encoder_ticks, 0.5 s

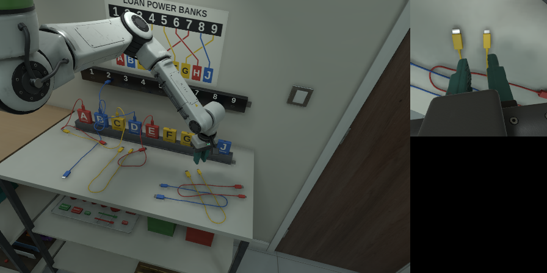R joints 1 95 130 107 101 56 25, 727 -290 953, 7 8 -99, 69 -72 -1, 24. Torso joints 580. Base. Camera 53 -379 1549, 81 10 -58, 21 -97 13
2061,3124,3527,3267,3196,2690,2334,24,580,0,0,2048

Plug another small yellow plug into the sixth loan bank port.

2115,3056,3538,3211,3285,2756,2306,24,581,0,0,2048
